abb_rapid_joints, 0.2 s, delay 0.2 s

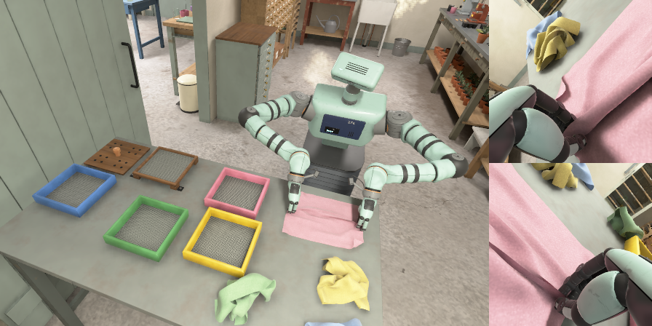R joints 102 60 -84 107 78 -78 98, 613 -123 11, 0 -1 -100, 100 7 0, 0, tips 13 34 102, 18 46 104, 4 47 104. L joints 96 60 -76 111 78 -90 109, 598 132 11, 0 0 -100, -100 -5 0, 0, tips 14 -34 102, 17 -46 104, 4 -48 104. Torso joints 111. Base. Camera 1404 -91 858, -74 -22 -63, -32 94 4
T_ROB_R: MoveAbsJ [102.1,59.7,-83.6,106.6,78.0,-78.0,98.3], vmax, fine, tool0;
T_ROB_R: g_MoveTo 0.2;
T_ROB_R: Set_thumb [13.5,33.7,102.4];
T_ROB_R: Set_index [17.6,46.4,104.0];
T_ROB_R: Set_middle [3.8,46.5,104.1];
T_ROB_L: MoveAbsJ [96.2,60.1,-76.2,110.9,78.5,-89.7,108.8], vmax, fine, tool0;
T_ROB_L: g_MoveTo 0.2;
T_ROB_L: Set_thumb [13.7,-34.1,102.5];
T_ROB_L: Set_index [17.4,-45.8,104.0];
T_ROB_L: Set_middle [3.7,-48.1,103.8];
Set_torso [110.6];
Set_base [0.0,0.0,0.0];

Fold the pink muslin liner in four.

T_ROB_R: MoveAbsJ [102.2,59.6,-83.6,106.5,78.3,-78.0,98.2], vmax, fine, tool0;
T_ROB_R: g_MoveTo 0.0;
T_ROB_R: Set_thumb [13.6,40.0,100.3];
T_ROB_R: Set_index [16.7,40.2,102.1];
T_ROB_R: Set_middle [3.8,43.4,103.2];
T_ROB_L: MoveAbsJ [96.3,60.2,-76.2,110.9,78.8,-89.8,108.6], vmax, fine, tool0;
T_ROB_L: g_MoveTo 0.0;
T_ROB_L: Set_thumb [13.7,-41.0,100.3];
T_ROB_L: Set_index [17.3,-40.8,101.9];
T_ROB_L: Set_middle [3.7,-45.9,103.0];
Set_base [0.0,0.1,0.0];
